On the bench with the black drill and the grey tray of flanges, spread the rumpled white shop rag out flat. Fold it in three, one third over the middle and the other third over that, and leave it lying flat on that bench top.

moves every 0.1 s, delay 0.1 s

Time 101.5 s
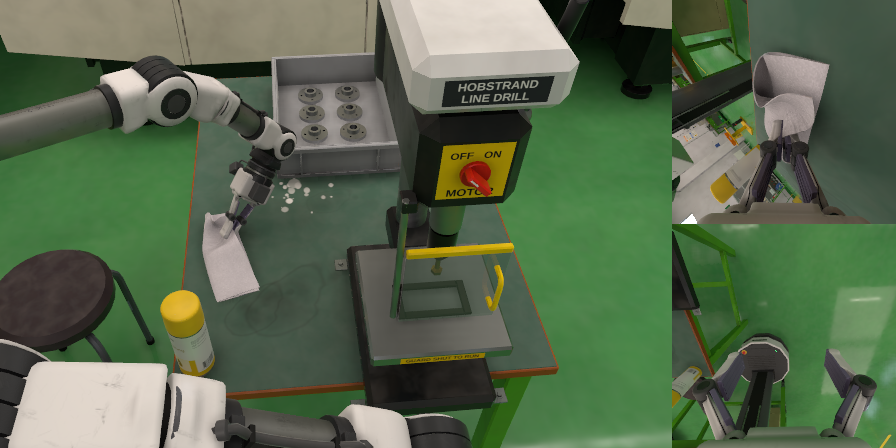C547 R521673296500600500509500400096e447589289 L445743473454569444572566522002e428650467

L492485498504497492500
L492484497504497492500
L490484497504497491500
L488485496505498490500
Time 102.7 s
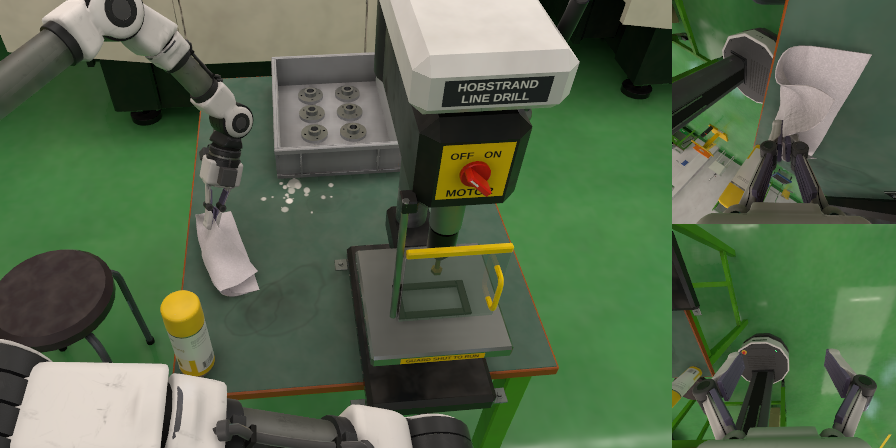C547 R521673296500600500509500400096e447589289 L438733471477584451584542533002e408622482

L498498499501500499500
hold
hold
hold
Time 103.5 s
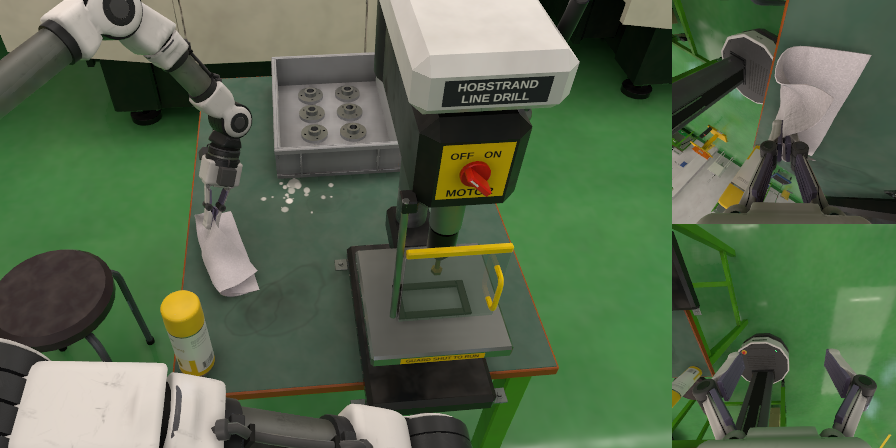C547 R521673296500600500509500400096e447589289 L437733471478585451585542534002e407621482

hold
L501505501497498505500
L503511503494496510500
L507516504493496514500
L509515503493498514500
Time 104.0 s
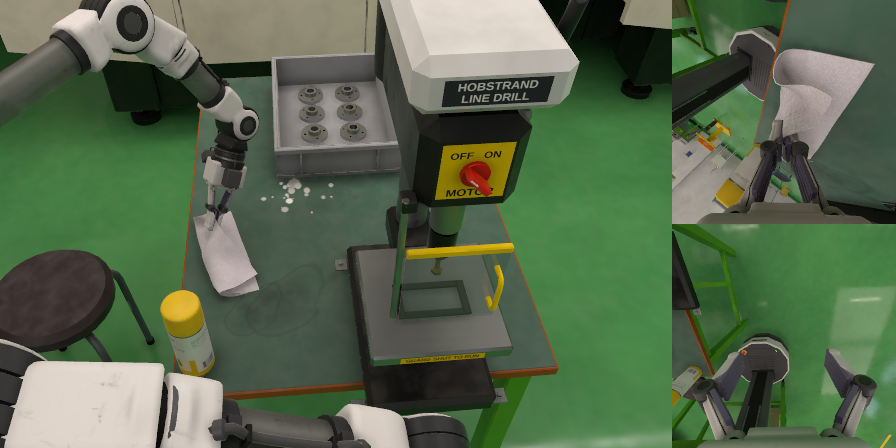C547 R521673296500600500509500400096e447589289 L438736472472580446579551534002e412626480

L506510501496499510500
L502504499498500504500
hold
L498498499
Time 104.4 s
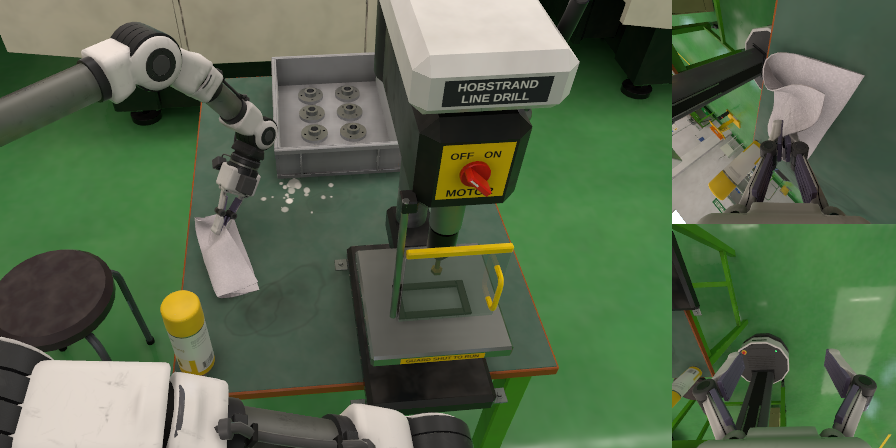C547 R521673296500600500509500400096e447589289 L441740473464573442573561531002e422638473

hold
hold
hold
hold
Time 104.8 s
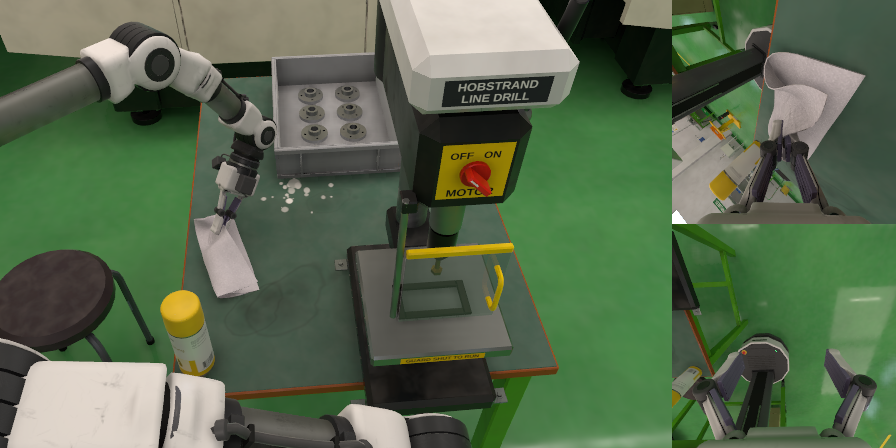C547 R521673296500600500509500400096e447589289 L441740473464573442573561531002e422638473

L499498499
hold
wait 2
L503503500500500503500
L506507500499501505500
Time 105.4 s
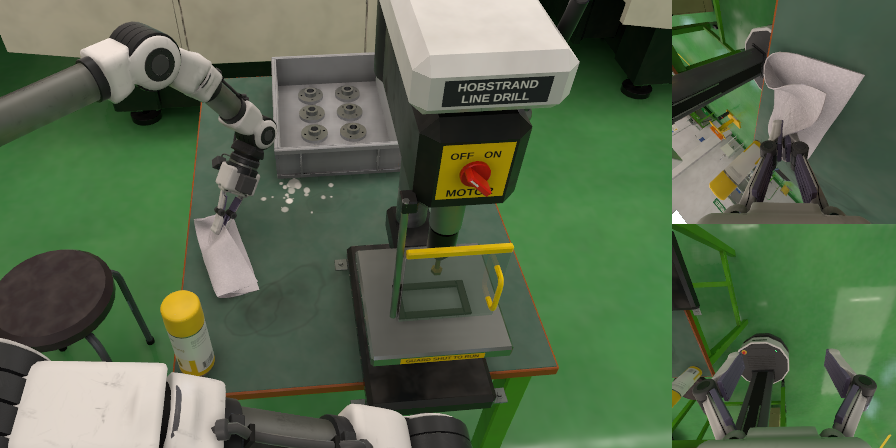C547 R521673296500600500509500400096e447589289 L441740473464573442573561531002e422638473

L507508500498502505500
L506506500
L503503500
L500501498500500500500
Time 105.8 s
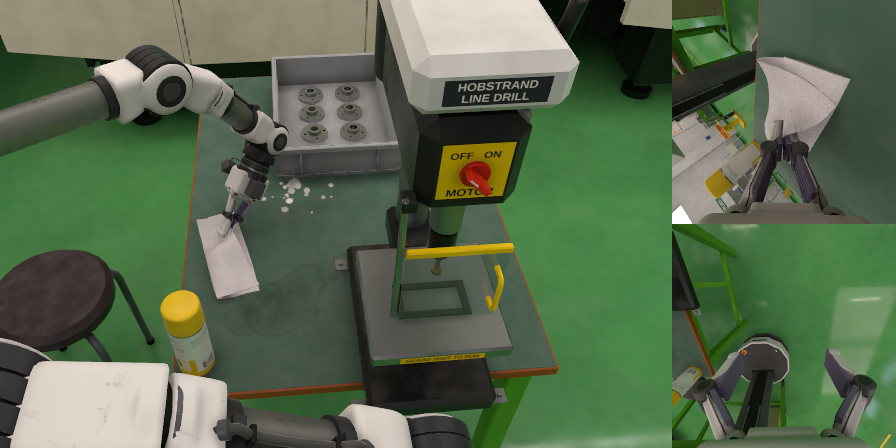C547 R521673296500600500509500400096e447589289 L444743474459569441570566528002e426646469

L499499498
hold
hold
L499499499500500500514
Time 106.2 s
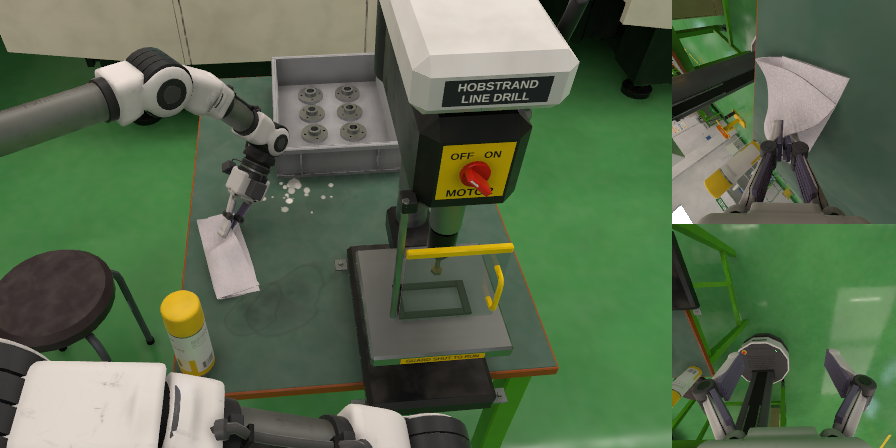C547 R521673296500600500509500400096e447589289 L444743473459569441570566528002e426647469

hold
hold
hold
L504497501503501497500
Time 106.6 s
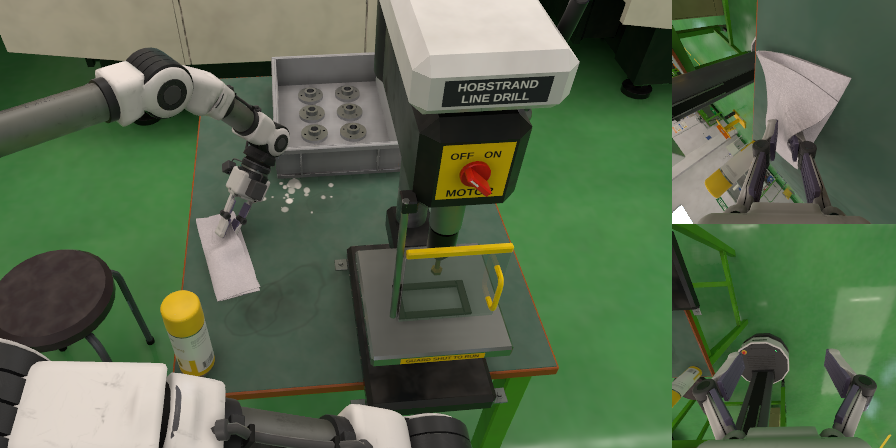C547 R521673296500600500509500400096e447589289 L444743473458569441570566528016e426647469

L513492505506502491500
L518483508511503487500
L516474507516505485500
L509467504521507485500
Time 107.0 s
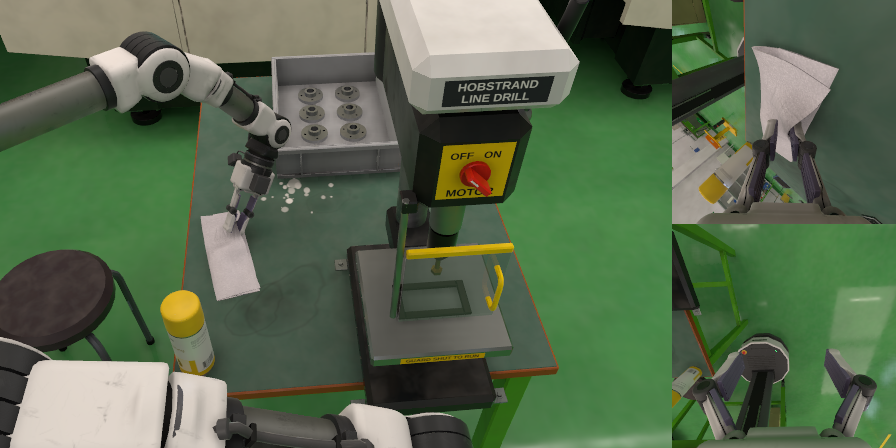C547 R521673296500600500509500400096e447589289 L449739476466579450578554532016e425640470

L501463501523507485500
L497465498521506487500
L495470497518505489500
L495480497512504493500
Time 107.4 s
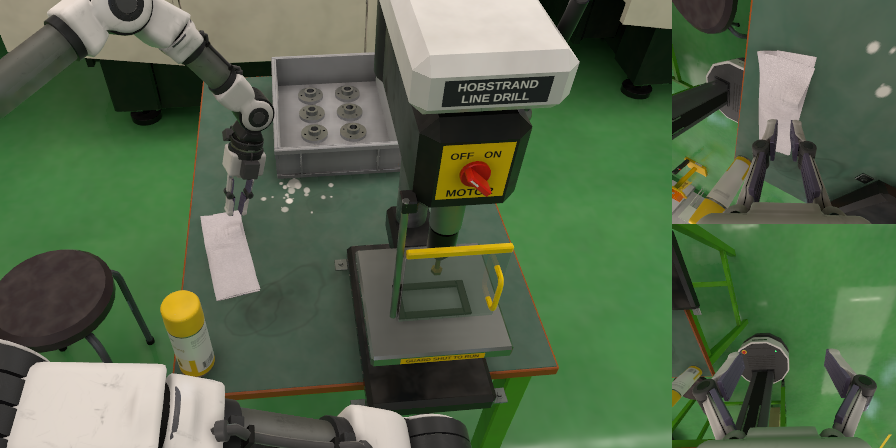C547 R521673296500600500509500400096e447589289 L450726476479595478589528537016e415614474

L497490498506502497500
L498497499
hold
hold
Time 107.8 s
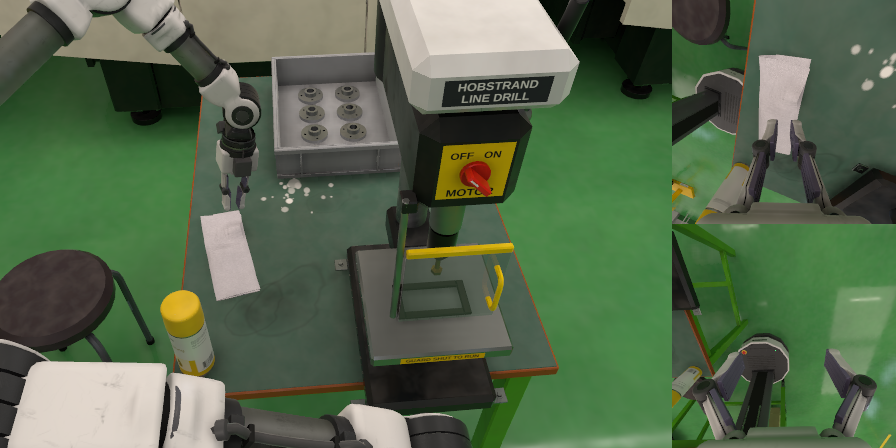C547 R521673296500600500509500400096e447589289 L450723476483598486591521537016e409608476

hold
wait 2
L498498499
hold
hold
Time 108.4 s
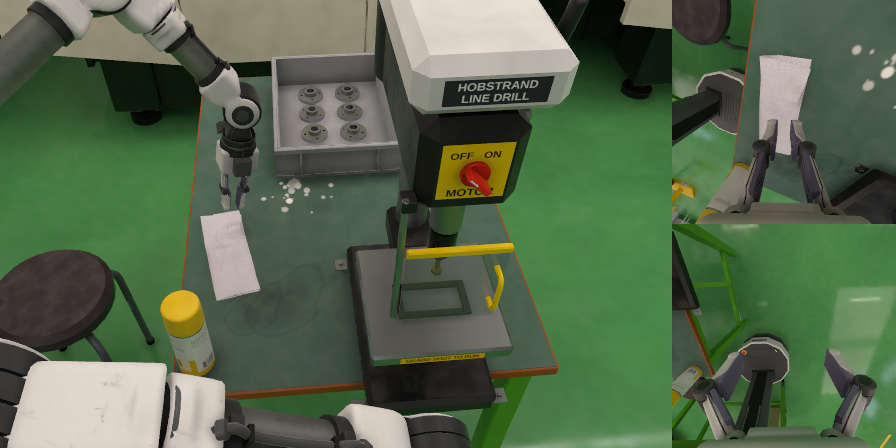C547 R521673296500600500509500400096e447589289 L449723476483598486591521537016e409608476

L498499499
hold
L499499499501499499540
L499502499502492499540
L498505499503484499540
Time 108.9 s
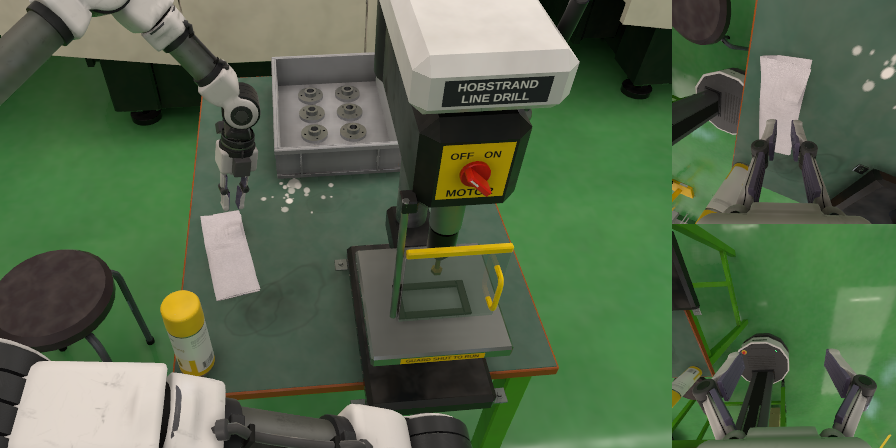C547 R521673296500600500509500400096e447589289 L449723476484598486590520538025e409607476

L498508499504475500532
L498510500505470499500
L498512500505465499500
L498514500506462499500
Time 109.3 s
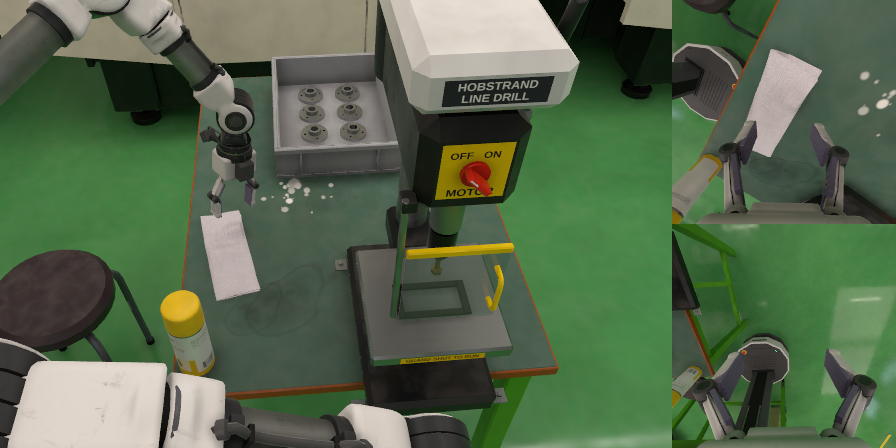C547 R521673296500600500509500400096e447589289 L449727476489599487572517568068e408609477

L498514500506460499500
L498513500507460498500
L498513500507460498500
L497513500506461499500
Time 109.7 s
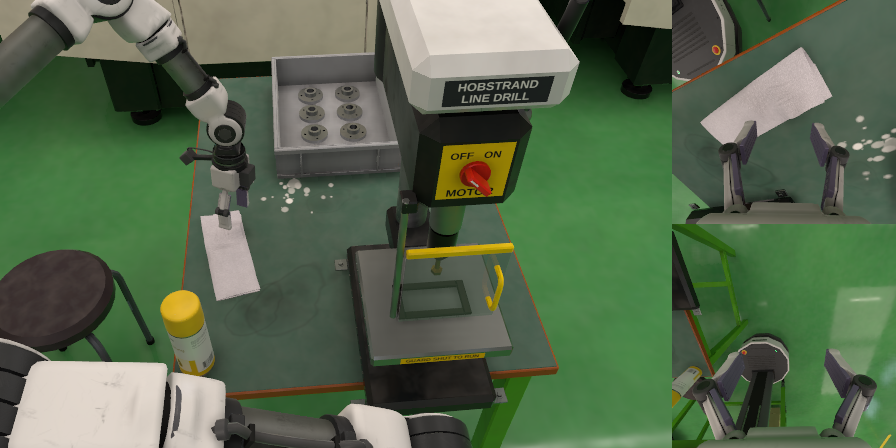C547 R521673296500600500509500400096e447589289 L449733477497600492527509596068e407612479

L497512500506464499500
L498512500505468499500
L498513499504477499500
L498515499502485499500
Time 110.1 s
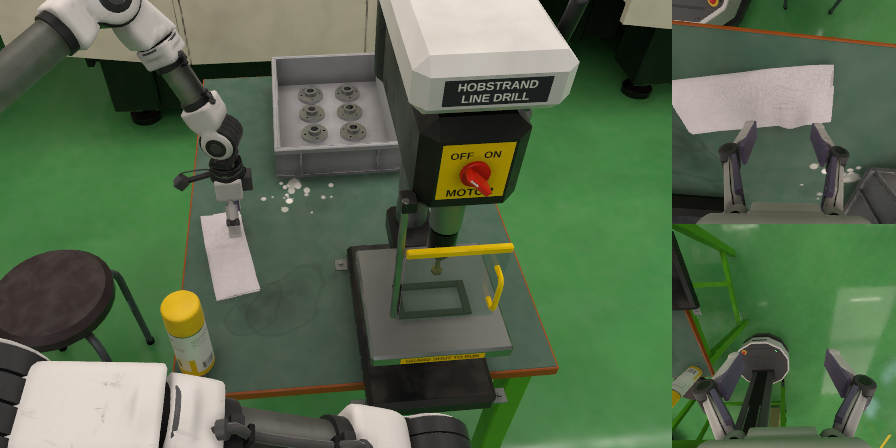C547 R521673296500600500509500400096e447589289 L448738477500600499481501598068e410614478

L498517499501492500500
L499517499
L499511499
hold
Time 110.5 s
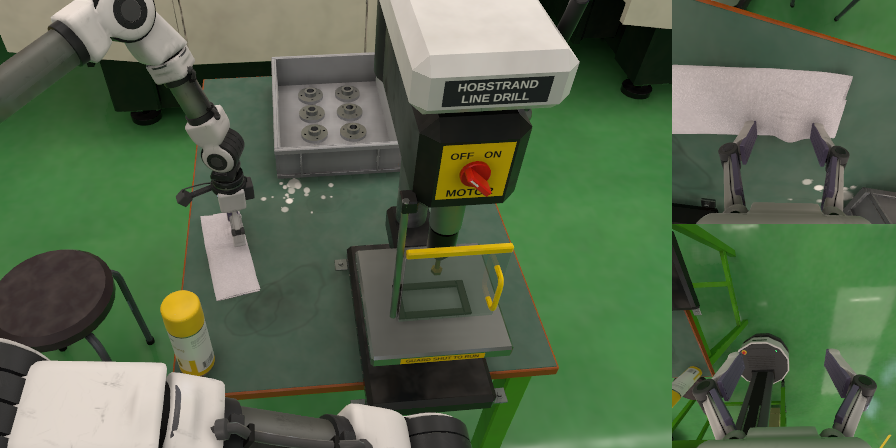C547 R521673296500600500509500400096e447589289 L448745477500600500471500596068e415618476

L498499499
hold
hold
L499500499
L499502499
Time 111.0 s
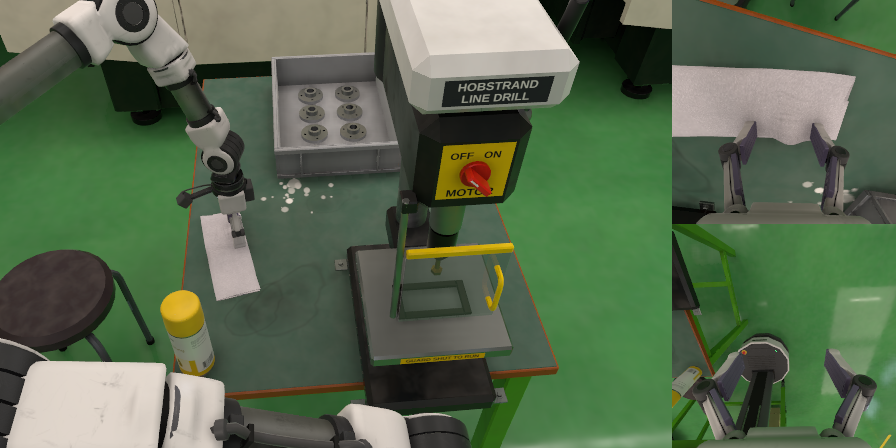C547 R521673296500600500509500400096e447589289 L448746477500600500471500596068e416619475

L498503499
L498501499
hold
hold
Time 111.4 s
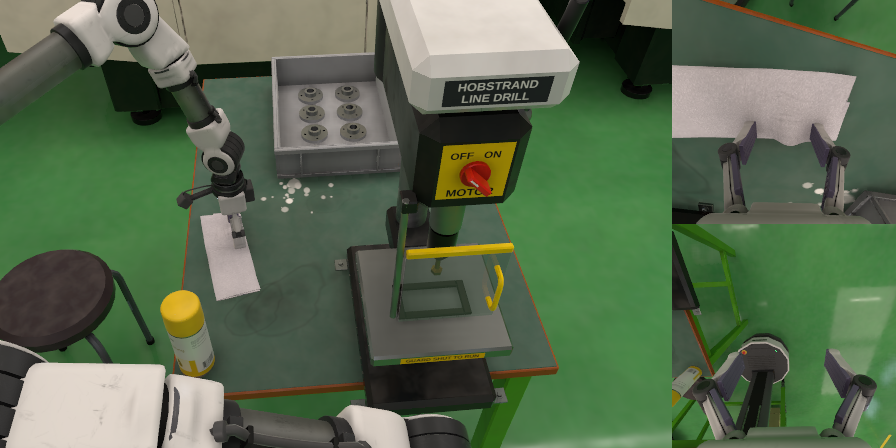C547 R521673296500600500509500400096e447589289 L448746477500600500471500596068e416620475

L498502498500500499524
L498505498
hold
L499500499
